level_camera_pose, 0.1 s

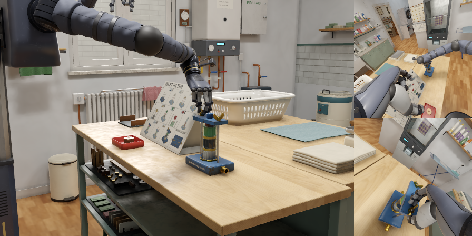R 95 230 1366, 0 100 -1, 42 -1 -91, 25, tips 10 26 124, 24 64 125, 7 67 126, -10 40 66, -22 39 59. L -230 -156 1638, -8 94 -34, -97 0 23, 47, tips 15 -4 125, 15 -89 126, 6 -43 74, -10 -40 66, -21 -39 59. Camera 436, 0 19 98, 100 0 0
R524558591500600499542499409025t500500500i500500500m500500500r500500500l500500500 L442461660492594466403500523047t500500500i500500500m500500500r500500500l500500500

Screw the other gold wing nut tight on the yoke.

R524557591499600499556500417010t517507498i500504500m498496497r500500501 Li500501500r500499500l500499500
